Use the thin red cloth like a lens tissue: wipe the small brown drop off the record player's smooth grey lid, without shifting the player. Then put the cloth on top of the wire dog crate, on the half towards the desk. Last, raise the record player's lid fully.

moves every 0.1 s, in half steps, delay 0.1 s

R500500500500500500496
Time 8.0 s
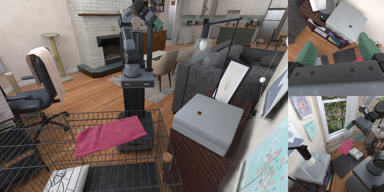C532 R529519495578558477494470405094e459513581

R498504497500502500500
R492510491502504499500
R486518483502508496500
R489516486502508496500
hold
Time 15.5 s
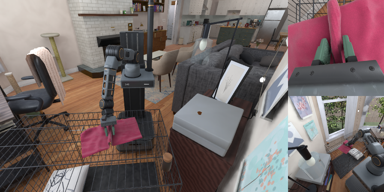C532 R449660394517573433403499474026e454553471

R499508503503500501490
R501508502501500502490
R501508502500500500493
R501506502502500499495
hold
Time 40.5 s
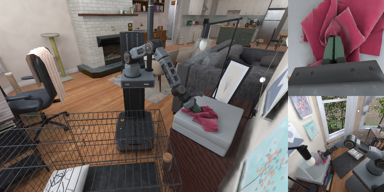C532 R591635420571565472464500407002e519547485

R506502451500504500500
R518502455
R527502456
R533502459500502500500
R536502464
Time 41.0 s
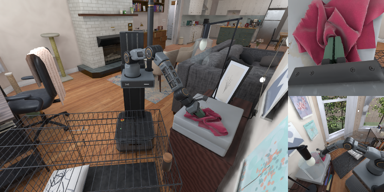C532 R594635408570565471461500408002e518555481

R543500474500504500500
R548500486500506500500
R552500499499506498500
R553500511499506498500
R550500515499508498500
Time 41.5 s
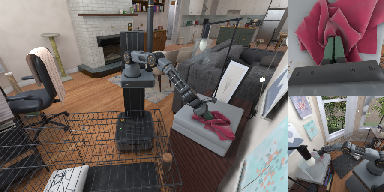C532 R605635404569564468458500409002e523567481

R549500516
R546500520
R542502528500496500500
R533502536500490500500
R525502539500486500500
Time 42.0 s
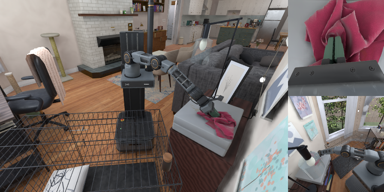C532 R616635410569564466456500410002e528573484

R518502538501482502500
R513504542501482502500
R506504546501482502500
R499502550500484500500
R491502549500488500500
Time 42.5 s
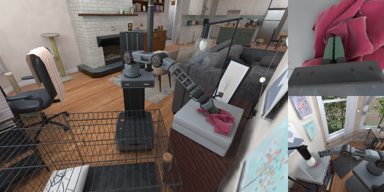C532 R620635420573565477470500405002e530569487

R483504547500490500500
R477504546501492502500
R476504547501492502500
R484506549501492502500
R492506550500492500500
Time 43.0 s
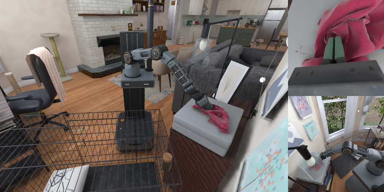C532 R615635432574565483477500403002e529556490

R505504552500492500500
R516506550501490502500
R525504546501490502500
R528504544500490500500
R531502544502492499500
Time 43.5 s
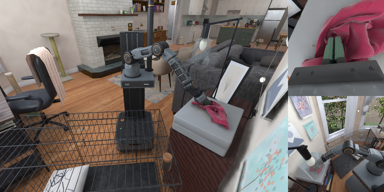C532 R618635445575565488485500401002e531551494

R533502543502492499500
R532502541500490500500
R531502540500490500500
R526502533
R518502524500496500500
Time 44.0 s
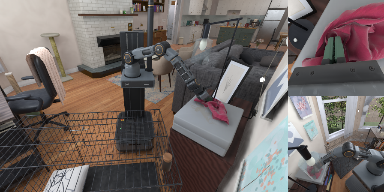C532 R626635455576565494492500400002e534552498

R509502511
hold
hold
R500502500
hold
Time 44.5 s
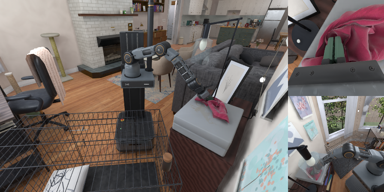C532 R628635457576565495493500400002e536552499

hold
hold
hold
hold
hold
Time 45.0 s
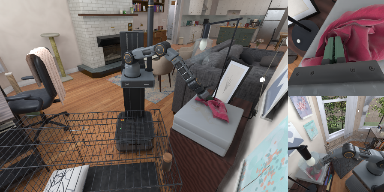C532 R628635457576565495493500400002e536552499

hold
hold
hold
hold
R496502493
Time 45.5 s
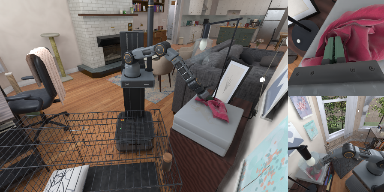C532 R628635457576565495493500400002e536552499

R491502482500502500500
R480504465500506500500
R470504450500508500500
R465504442500510500500
R465504442500510500500
